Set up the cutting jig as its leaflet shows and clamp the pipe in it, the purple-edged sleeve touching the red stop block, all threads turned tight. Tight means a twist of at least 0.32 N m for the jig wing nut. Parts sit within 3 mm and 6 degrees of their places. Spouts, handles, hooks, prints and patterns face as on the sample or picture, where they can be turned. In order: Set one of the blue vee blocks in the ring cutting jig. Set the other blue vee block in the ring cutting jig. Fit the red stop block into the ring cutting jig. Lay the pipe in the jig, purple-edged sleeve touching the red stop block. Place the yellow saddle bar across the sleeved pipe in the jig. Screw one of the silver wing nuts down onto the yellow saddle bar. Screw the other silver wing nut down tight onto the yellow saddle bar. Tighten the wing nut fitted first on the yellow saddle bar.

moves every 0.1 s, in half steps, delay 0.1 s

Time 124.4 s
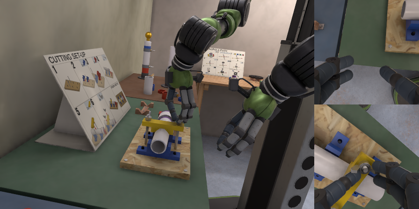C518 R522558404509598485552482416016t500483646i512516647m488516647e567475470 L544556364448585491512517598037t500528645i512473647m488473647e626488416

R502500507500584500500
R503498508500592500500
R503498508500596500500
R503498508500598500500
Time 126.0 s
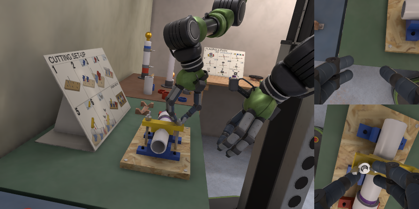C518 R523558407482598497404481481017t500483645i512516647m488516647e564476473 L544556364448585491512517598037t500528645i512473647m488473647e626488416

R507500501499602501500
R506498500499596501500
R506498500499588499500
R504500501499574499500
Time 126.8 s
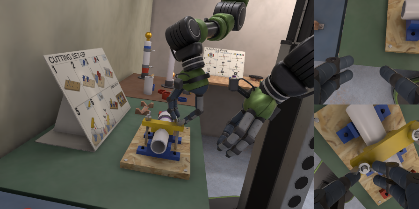C518 R524558406486598511421482558017t500483645i512516647m488516647e567479478 L544556364448585491512517598037t500528645i512473647m488473647e626488416

hold
hold
Ri500498499
R503498503499512501500
R503498503499520501500
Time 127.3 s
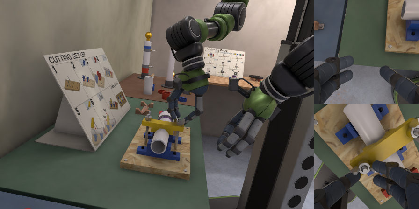C518 R524558406486598511421482559017t500483645i512517647m488516647e567479479 L544556364448585491512517598037t500528645i512473647m488473647e626488416

R503498503499530501500
R501498501500536500500
R501498501500538500500
R503498503499534501500
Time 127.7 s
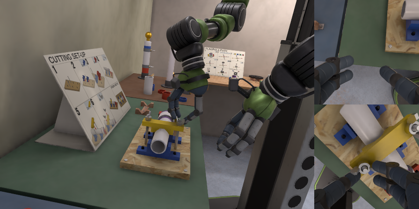C518 R524558406487598513427482565017t500483645i512517647m488516647e568480479 L544556364448585491512517598037t500528645i512473647m488473647e626488416

hold
hold
hold
hold
R503498503500526503500t500494501i500502500m500504500
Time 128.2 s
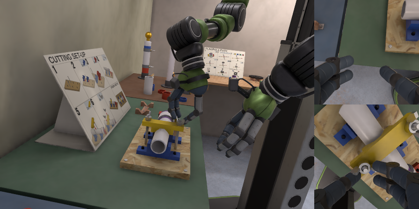C518 R524558406487598512427482566016t500483645i512517647m488516647e568480479 L544556364448585491512517598037t500528645i512473647m488473647e626488416

R502498504500522503500t500484500i500512499m500513500
R502498504499514501500t500472499i500523499m500520500
R502498504499504501500t500464499i500532499m500521500
R503494503499494501500t500461499i500537500
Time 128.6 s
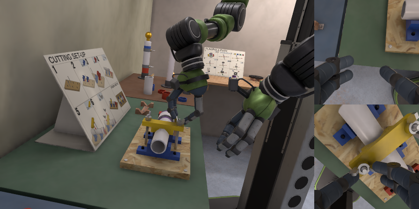C518 R523559407487598512425482564029t500479643i512516643m488534647e567480479 L544556364448585491512517598037t500528645i512473647m488473647e626488416

R504492501499484501500t500458499i500543500
R504490501499478501500t500457498i500547499
R502488504499474501500t500496501i500512500
R500482503499476501500t500514503i500491502
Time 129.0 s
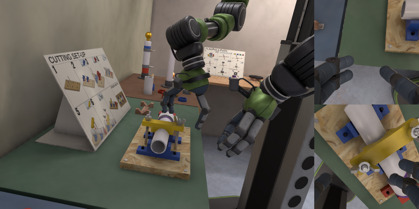C518 R524558407485598510418482555093t500439642i512557644m488541647e567479479 L544556364448585491512517598037t500528645i512473647m488473647e626488416

R502474504500480503500t500518503i500485503
R511464505500484508500i500489501
R524456506500486514500t500505500
R540450510502482524500i500497500
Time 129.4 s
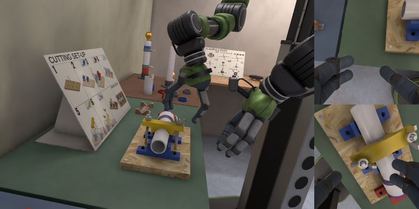C518 R524554407482598509414480547069t500456645i512543646m488541647e568480479 L544556364448585491512517598037t500528645i512473647m488473647e626488416

R553450514501480531500t500501500
R557452515501478534500
R554456515501478534500
R541466512501482528500
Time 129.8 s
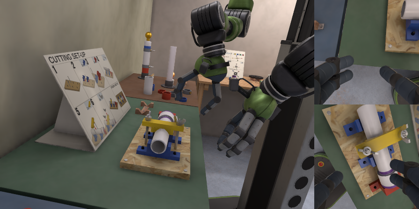C518 R532546409464593506414464536067t500457645i512541646m488541647e579485488 L544556364448585491512517598037t500528645i512473647m488473647e626488416

R530476509501488520500
R517486505500492511500
R510492504
hold
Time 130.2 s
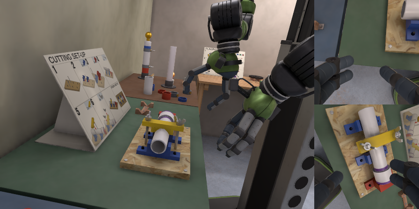C518 R536543409456590504415457532067t500457645i512541646m488541647e582486491 L544556364448585491512517598037t500528645i512473647m488473647e626488416

hold
hold
hold
R496502510
R491506521497496500500
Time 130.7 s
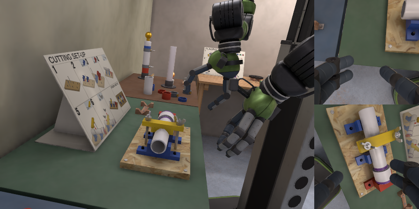C518 R536542410455589504416456531067t500457645i512541646m488541647e582487491 L544556364448585491512517598037t500528645i512473647m488473647e626488416

R477516545492492500500
R467524567487488499500
R453532591483484500500
R445538605482480499500
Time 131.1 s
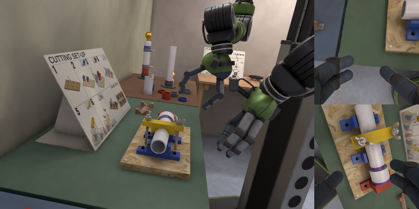C518 R532545416456590498414458529067t500457645i512541646m488541647e583488496 L544556364448585491512517598037t500528645i512473647m488473647e626488416

R440540614479478499500
R438542618479478499500
R438544618479478499500
R438544618479478499500
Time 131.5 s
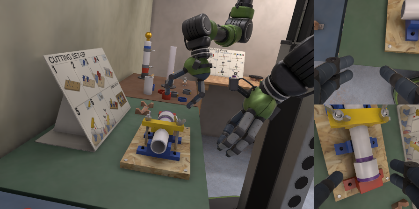C518 R522552433458589483410462523067t500457645i512541646m488541647e588489508 L544556365448585491512517598037t500528645i512473647m488473647e626488416

R441546612479478499500
R445548605480480501500
R454554586483484500500
R467560565489488500500
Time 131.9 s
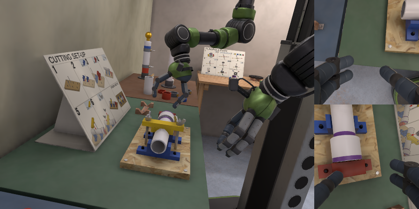C518 R513559450461587468408465517067t500457645i512541646m488541647e592490513 L544556365448585491512517598037t500528645i512473647m488473647e626488416

R478564537
R489562514
R494552497499498501500
R498540490
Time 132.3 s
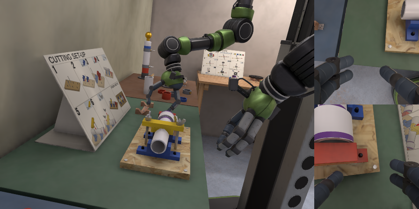C518 R509569455463585463407466515067t500457645i512541646m488541647e589490512 L544556365448585491512517598037t500528645i512473647m488473647e626488416

R500524489
R500514489
R501506490
R500502492
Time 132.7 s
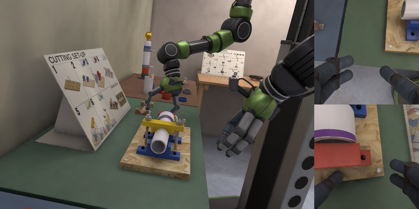C518 R508573453463585463407466514067t500457645i512541646m488541647e586489510 L544556365448585491512517598037t500528645i512473647m488473647e626488416

R500500492
hold
R501498496
hold
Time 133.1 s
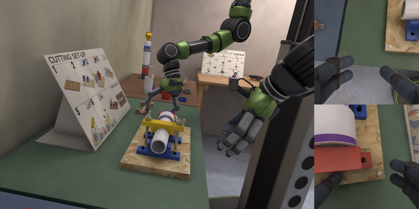C518 R508574452463585463407466514067t500457645i512541646m488541647e586489510 L544556365448585491512517598037t500528645i512473647m488473647e626488416

hold
hold
Rt500501500
hold
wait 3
